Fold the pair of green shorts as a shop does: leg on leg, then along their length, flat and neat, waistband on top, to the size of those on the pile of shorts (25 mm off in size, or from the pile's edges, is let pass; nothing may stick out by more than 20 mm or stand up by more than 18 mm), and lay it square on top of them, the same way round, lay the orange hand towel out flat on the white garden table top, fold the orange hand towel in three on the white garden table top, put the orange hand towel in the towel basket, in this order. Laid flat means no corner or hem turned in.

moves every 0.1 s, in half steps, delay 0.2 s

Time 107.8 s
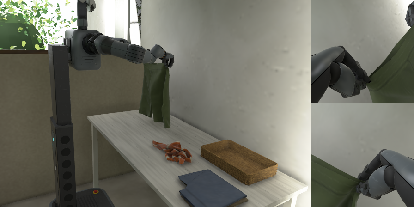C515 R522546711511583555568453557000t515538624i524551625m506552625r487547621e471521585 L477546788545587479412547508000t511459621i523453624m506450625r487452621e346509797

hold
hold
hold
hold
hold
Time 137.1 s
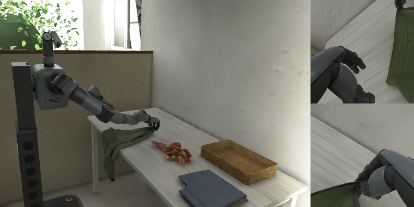C515 R503668706513593534578469554000t515538624i524551625m506553625r487547621e427610605 L410652727500600500419500442059t517491624i527416625m506415625r484415621e308618753

L519514488500472500500
L517516488500472500500e538518476
L517518488500472500500e536514477
L515520491500472500500
L513522491500472500500
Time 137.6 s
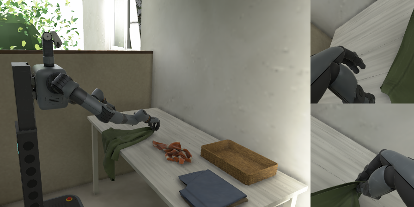C515 R503668706513593534578469554000t515538624i524551625m506553625r487547621e427610605 L415656723500600500437500423059t517491624i527416625m506415625r484415621e319624746

L511522491500472500500
L511522491500472500500
L509524493500472500500
L506526495500474500500
L504526496500478500500
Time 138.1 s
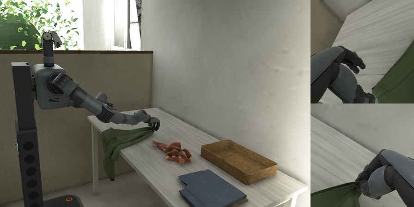C515 R503668706513593534578469554000t515538624i524551625m506553625r487547621e427610605 L419661721500600500460500408059t517491624i527415625m506415625r484415621e327629737

L504528496500482500500
L504532496500488500500
L502538498500492500500
L502542500e500502496
L502540498500498500500e500500498
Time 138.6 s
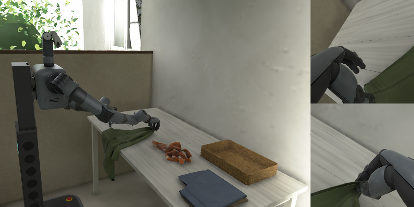C515 R503668706513593534578469554000t515538624i524551625m506553625r487547621e427610605 L420669720500600500476500403059t517491624i527415625m506415625r484415621e331632730

L500526500500498500500
hold
hold
hold
L500502500
L500506500
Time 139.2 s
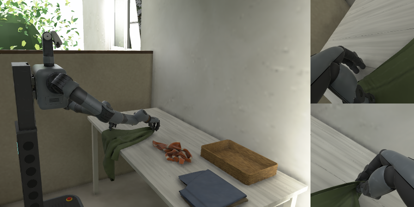C515 R503668706513593534578469554000t515538624i524551625m506553625r487547621e427610605 L420675719500600500479500402059t517491624i527415625m506415625r484415621e331632729

L500508500
L500508500
L500508500
L500508500
L500508500
L500510500
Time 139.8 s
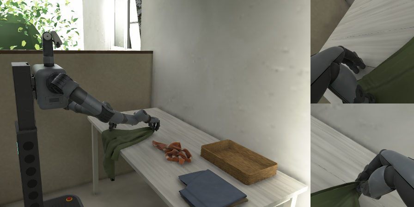C515 R503668706513593534578469554000t515538624i524551625m506553625r487547621e427610605 L420677720500600500478500402059t517491624i527415625m506415625r484415621e330632729

L500510500
L500510500
hold
Lm500499500
hold
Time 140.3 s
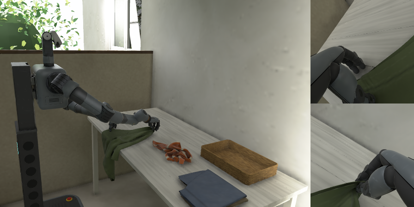C515 R502668706513593535578469554000t515538624i524551625m506553625r487547621e427610605 L420678720500600500479500402060t517491624i527415625m506415624r484415621e330632729

hold
Lt500495500i499505500m500505500r500505500
hold
Li499505500r500505500
Lt501495500i500505500m500505500r500505500
Lt501495500i500505500m500505500r500505500
Lt501495500i500505500r500505500
Lt501495500i500505500m500504500r501506500
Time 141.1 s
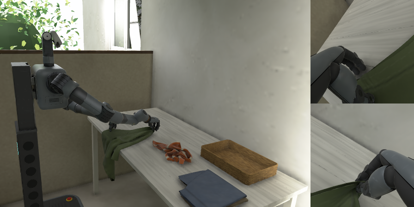C515 R503668706513593535578469554000t515538624i524551625m506553625r487547621e427610605 L420678719500600499478499402053t516490623i527421625m506420624r485420621e330632729

L500508500t501494500i500505500m500504500r501506500
Li500505500m500504500r501506500
Lt500494500i500505500m500504500r501506500
Lt500494500i500505500m500504500r501506500
Li500505500m500504500r501506500
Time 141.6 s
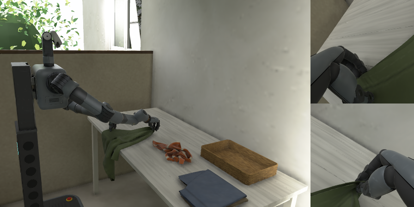C515 R503668706513593535578469554000t515539624i524551625m506553625r487547621e427610605 L420678719500600499478499402043t516487623i526427625m506427624r485429621e330632728

Lt501494500i500505500m500504500r501506499
Lt501494500i500505500m500504500r501506499
Lt501493500i499505500m500504500r501506500
L498510504t501493500i499506500m500504500
Lt501493500i499506500m500504500r500505500
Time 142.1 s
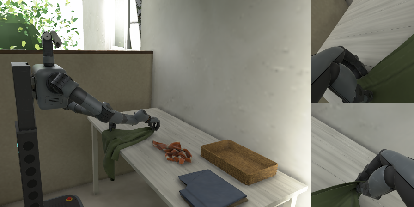C515 R503668706513593535578469554000t515539624i524551625m506553625r487547621e427610605 L420678719500600499478499402034t516484624i525434625m506433624r486439621e330632728

Lt501497500i499506500m500505500r501506500
L498508502i499506499m500505500r501506500
Li499507499m500505500r500506500
L500510502i499506500m500505500r501506499
Li500505500m500505500
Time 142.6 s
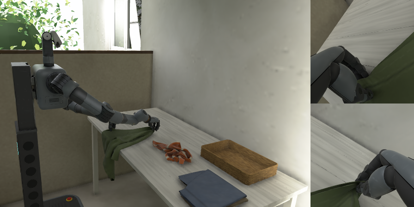C515 R503668706513593535578469554000t515539624i524551625m506553625r487547621e427610605 L420678719500600499478499402025t517482624i525442625m506439624r487447621e330632728

Li499506500m500505500
L498508502i499506499m500505500r500501500
Lm500505500
Lm500506500
L498510502t500491500i500501500m500501500
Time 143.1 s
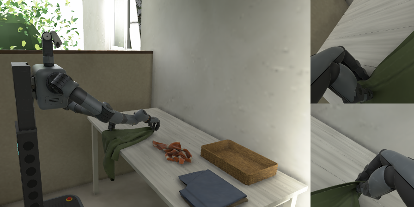C515 R503668706513593535578469554000t515539624i524551625m506553625r487547621e427610605 L420678719500600499478499402018t517482624i524449625m506446625r487453621e330632728

Lt501476496i499509497m500504498
Lt503462489i499516492m500508495
Lt505455481i498521488m500512493
L500508502t505461483m500512494
L498508502i498521489
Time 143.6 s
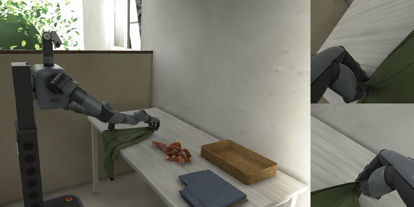C515 R502668706513593535578469554000t515538624i524551625m506553625r487547621e427610605 L420678719501600499478499402003t516472623i523454623m506451624r487453621e330632728

hold
L496510502t507465484m500512494
Lt507464483
hold
Lm500512493
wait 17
L502498502
L508488501
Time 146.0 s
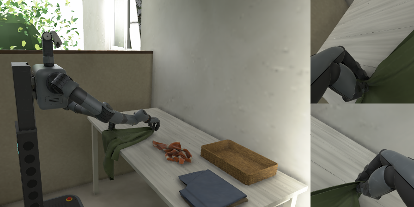C515 R502668706513593535578469554000t515538624i524551625m506553625r487547621e427610605 L420678719501600499478500402000t514467622i524453624m506452625r487453621e330632728

L506490501
hold
hold
L500502500
hold
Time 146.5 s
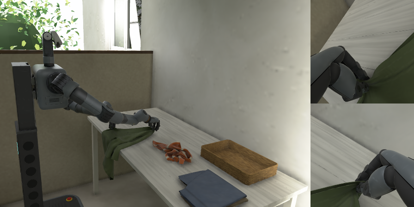C515 R503668706513593534578469554000t515538624i524551625m506553625r487547621e427610605 L421676719500600500478500402000t514467622i524452624m506452625r487453621e332632728

hold
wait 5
R491496493498500500500 L494494505500504500500
R483490486498500502500e507490469 L487486509500510500500
R476484480e510486461 L483482514502512500500
R474484478498500502500e504488457 L481480514502512500500
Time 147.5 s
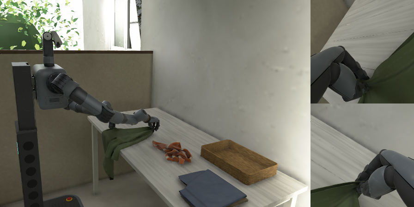C515 R501667705513593534578470554000t515539624i524551625m506553625r487547621e427610604 L421675720500600500476500403000t514467622i524452624m506452625r487453621e331632729

R470482475498500504500 L481478514500514498500
R468480475498500504500 L479476516500516498500
R465478473496500504500 L479474516502518500500
R461478472496498504500 L480472518502518500500
R459476470496498504500 L478470518502518498500
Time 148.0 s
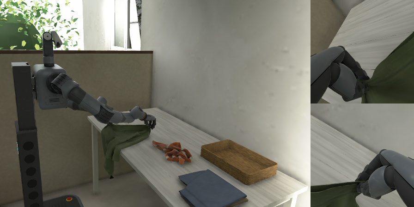C515 R494662698510594532579473555000t515539624i524551625m506553625r487547621e428607592 L415668724501600501463501407000t515467622i524452624m506452625r487453621e324630735

R457474468496500504500 L478468518502520498500
R455472470498500504500 L480468518502520500500e469476535
R455472470496500504500 L480468518502520500500e469474535
R453472470497500506500 L480466520502520498500e465474533
R449472469497500506500 L480466520502522498500
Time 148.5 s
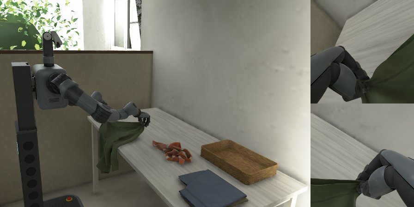C515 R482654690507595530580477556000t515539624i524551625m506553625r487547621e427602579 L410659729502600502447503415000t515467622i524452624m506452625r487453621e315626744

R449472469496500504500 L482464518502522500500
R449470471496500504500e492468463 L483464516502520500500
R447472473496500504500e492466463 L483466516502520498500
R449472475496500504500 L485468513500520498500
R449472475497500506500 L485468513500520500500
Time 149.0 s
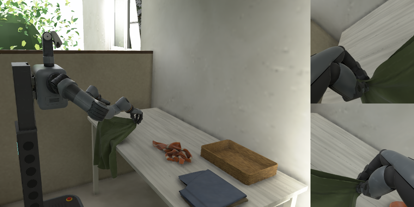C515 R468646681503596527581482556000t515539624i524551625m506553625r487547621e425595567 L405649734504600503431506428000t515467622i524452624m506452625r487453621e305618752

R449474475 L487466513502520500500
R452474476498498504500 L489470511502520500500
R452476478496500504500 L489470511502518498500
R454478482496500504500 L489470509502516498500
R456478482498500504500 L491474509502516500500
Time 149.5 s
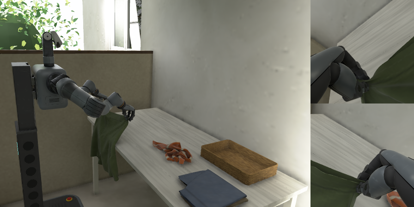C515 R454638674499597525581486557000t515539624i524551625m506553625r487547621e422588559 L401640737506600503418507442000t515467622i524452624m506452625r487453621e297610757

R460480484498500504500 L493476507500516500500e480494498
R465484487 L494478505500514498500e482520482
R475490492498500502500 L496486502502508498500e490534475
R485494495e496500496 L498492500502504500500e500538474
R486494503498496500500e492528499 L500494500500504500500e504536474
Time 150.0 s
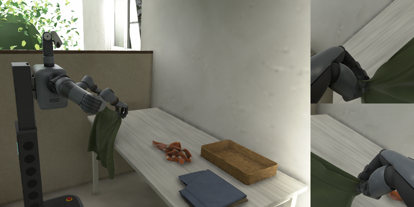C515 R442633670497597523582490557000t515539624i524551625m506553625r487547621e420582554 L399633739508600504411509455000t515466622i524452624m506452625r487453621e290607757

R476494522500490498500e473608517 L500496502500504500500e504536474
R480490518502494498500e433682534 L496496504e503536472
R500496484500506502500e395684540 L496496504500502500500e502530474
R509504471498508504500e422604525 L496498500e500516484
hold
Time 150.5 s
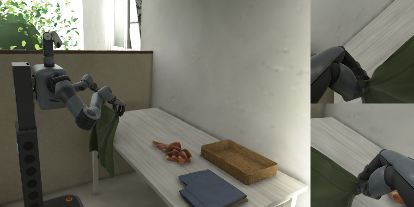C515 R438630672496597523580489559000t515539624i524551625m506553625r487547621e412604557 L399631739508600504410509457000t515466622i524452624m506452625r487453621e290617750

hold
hold
hold
hold
hold
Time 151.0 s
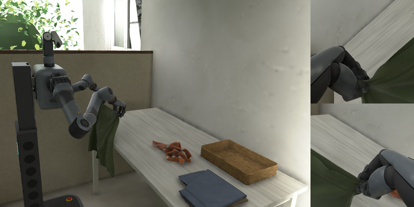C515 R439631669495597522581491557000t515539624i524551625m506553625r487547621e402617560 L398631739508600504410509458000t515466622i524452624m506452625r487453621e290619748

hold
hold
B497500500
B487500500
B473500500
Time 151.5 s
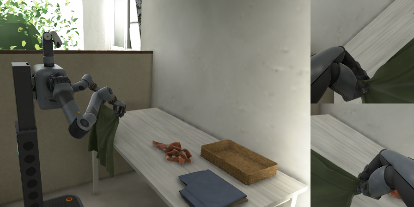C515 R439631669495597522581491557000t515539624i524551625m506553625r487547621e402617560 L398631739508600504410509458000t515466622i524452624m506452625r487453621e291619748

B459500500
B449500500
B446500500
B450500501
B460500501
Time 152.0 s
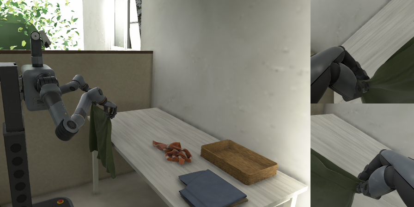C515 R422631659495597522581491557000t515539624i524551625m506553625r487547621e388617551 L381631729508600504410509458000t515466622i524452624m506452625r487453621e276619739

B473500500
B489500500
hold
hold
hold
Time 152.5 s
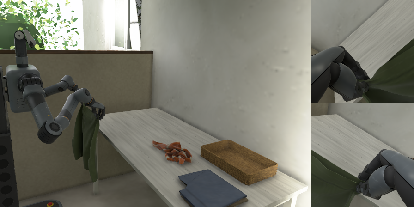C515 R408631651495597522581491557000t515539624i524551625m506553625r487547621e371617542 L367630721508600504410509458000t515466622i524452624m506452625r487453621e260619730

hold
hold
hold
hold
hold
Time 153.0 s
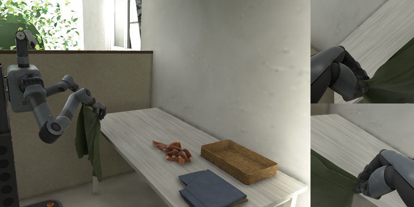C515 R408631651495597522581491557000t515539624i524551625m506553625r487547621e372617542 L368631722508600504410509458000t515466622i524452624m506452625r487453621e260619730

hold
hold
hold
R500502500
hold
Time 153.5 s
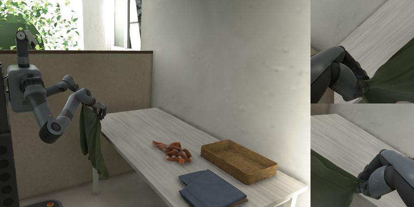C515 R409631651495597522581491557000t515539624i524551625m506553625r487547621e372617542 L368631722508600504410509458000t515466622i524452624m506452625r487453621e260619730

hold
hold
hold
hold
hold
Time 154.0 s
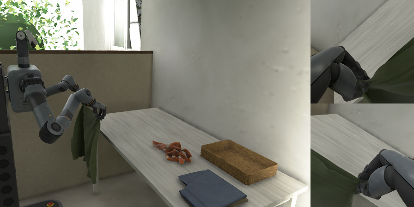C515 R409631651495597522581491557000t515539624i524551625m506553625r487547621e372617542 L368631722508600504410509458000t515466622i524452624m506452625r487453621e260619730

hold
hold
hold
hold
hold
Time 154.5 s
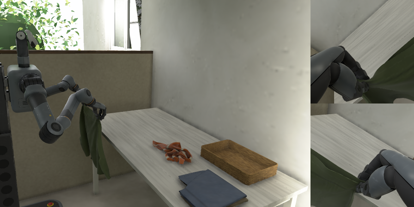C515 R409631651495597522581491557000t515539624i524551625m506553625r487547621e372617542 L368631722508600504410509458000t515466622i524452624m506452625r487453621e260619730

hold
hold
hold
hold
hold
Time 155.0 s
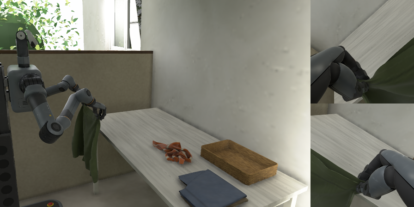C515 R409631651495597522581491557000t515539624i524551625m506553625r487547621e372617542 L368631722508600504410509458000t515466622i524452624m506452625r487453621e260619730

hold
hold
hold
hold
hold
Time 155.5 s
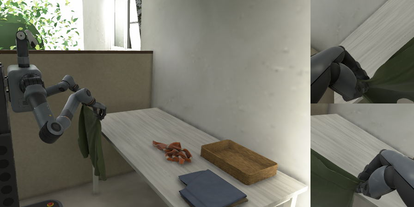C515 R409631651495597522581491557000t515539624i524551625m506553625r487547621e372617542 L368631722508600504410509458000t515466622i524452624m506452625r487453621e260619730

hold
hold
hold
hold
hold
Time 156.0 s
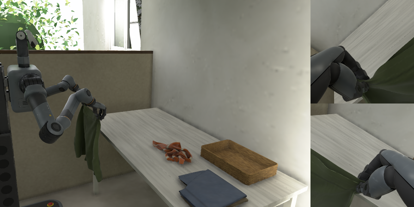C515 R409631651495597522581491557000t515539624i524551625m506553625r487547621e372617542 L368631722508600504410509458000t515466622i524452624m506452625r487453621e260619730

hold
hold
hold
hold
hold
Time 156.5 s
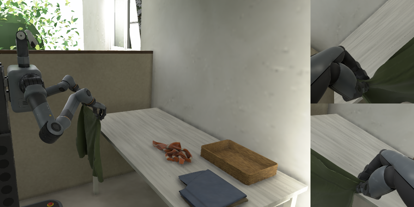C515 R409631651495597522581491557000t515539624i524551625m506553625r487547621e372617542 L368631722508600504410509458000t515466622i524452624m506452625r487453621e260619730

hold
hold
hold
hold
hold
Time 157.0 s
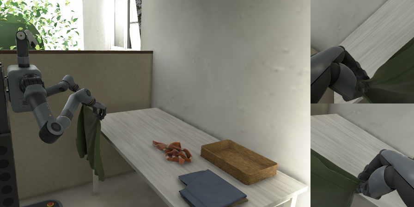C515 R409631651495597522581491557000t515539624i524551625m506553625r487547621e372617542 L368631722508600504410509458000t515466622i524452624m506452625r487453621e260619730

hold
hold
hold
hold
hold
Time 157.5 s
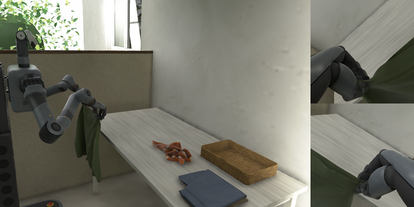C515 R409631651495597522581491557000t515539624i524551625m506553625r487547621e372617542 L368631722508600504410509458000t515466622i524452624m506452625r487453621e260619730

hold
hold
hold
R500514500 L500516500
R500528500 L500528500
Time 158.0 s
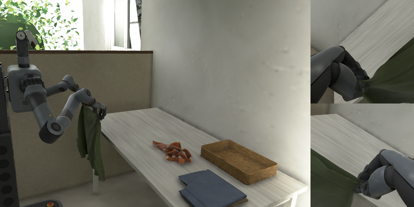C515 R409631651495597522581491557000t515539624i524551625m506553625r487547621e372617542 L368631722508600504410509458000t515466622i524452624m506452625r487453621e260619730

R502534500502500498500 L502534502502500498500
R504536500 L504536502
R504536502 L504536502500500498500
R504536504502500498500 L506536503500500498500
R508536503 L506536503502500498500
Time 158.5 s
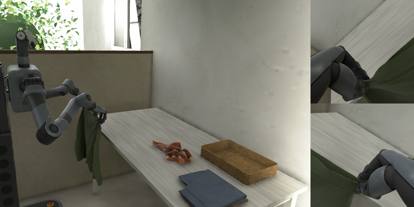C515 R410639651496597523581490557000t515539624i524551625m506553625r487547621e369618541 L369639722509599504410510458000t515466622i524452624m506452625r487453621e258620728

R508536503502500498500 L508536503
R511536505 L511536505502500498500
R513536505502500498500 L513534507
R513536507 L513536507500502498500
R513534507502500498500 L513534509502502496500
